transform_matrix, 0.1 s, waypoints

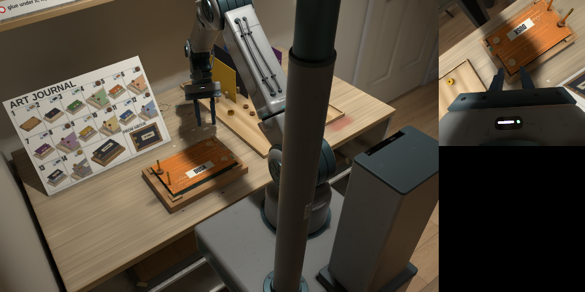R 498 -27 113, -49 25 -83, 50 87 -3, 34. Base. Camera -352 448 863, 64 -39 -66, -56 -83 -5
matrix: -0.713 0.498 -0.494 0.498 0.430 0.867 0.253 -0.027 0.554 -0.032 -0.832 0.113; gripper: 0.034
base: 0.000 0.000 0.000

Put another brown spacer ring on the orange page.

matrix: -0.563 0.732 -0.383 0.517 0.629 0.680 0.376 -0.099 0.536 -0.029 -0.844 0.107
